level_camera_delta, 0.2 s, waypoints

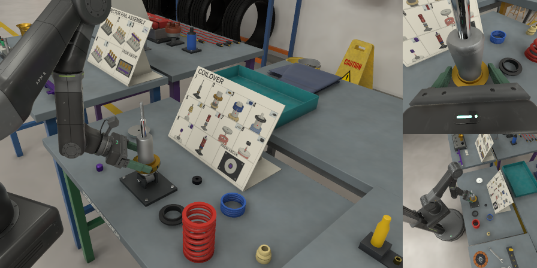R -158 620 848, 85 50 17, 20 0 -98, 85. Base. Camera 724, 1 52 85, 100 -2 0

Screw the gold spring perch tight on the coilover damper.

R499499500500534499485 B500500500
